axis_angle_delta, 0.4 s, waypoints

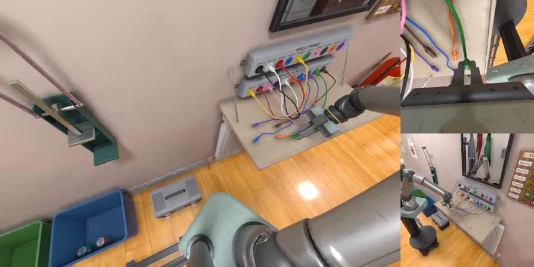R 483 52 941, -43 36 -83, -60 -80 -4, 12. Camera -12 190 1476, 42 31 -85, 59 -81 0

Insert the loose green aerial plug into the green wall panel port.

position: 7.4 -0.6 7.0; rotation: 0.13 -0.24 -0.96 24.9; gripper: 0.0
